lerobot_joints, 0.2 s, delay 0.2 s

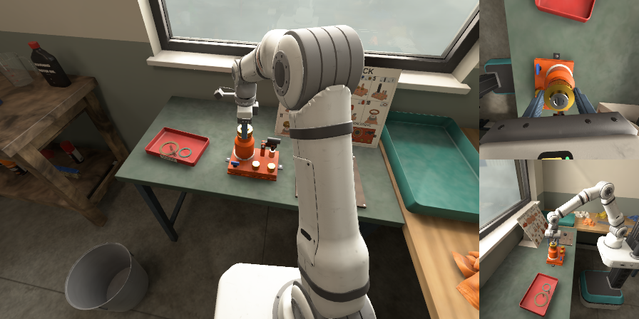R joints -19 32 90 0 58 106, 605 184 159, 0 0 -100, 100 5 0, 57. Torso joints 488. Base. Camera 1 156 684, 65 5 -75, 8 -100 0
{"j1.pos": -18.7, "j2.pos": 31.7, "j3.pos": 90.3, "j4.pos": -0.1, "j5.pos": 58.3, "j6.pos": 106.1, "grip.pos": 52, "t1.pos": 487.9, "forward.pos": 0.0, "left.pos": 0.0, "turn_left.pos": 0.0}

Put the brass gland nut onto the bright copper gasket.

{"j1.pos": -18.6, "j2.pos": 31.6, "j3.pos": 90.5, "j4.pos": -0.1, "j5.pos": 57.6, "j6.pos": 149.8, "grip.pos": 65, "t1.pos": 487.9, "forward.pos": 0.0, "left.pos": 0.0, "turn_left.pos": 0.0}
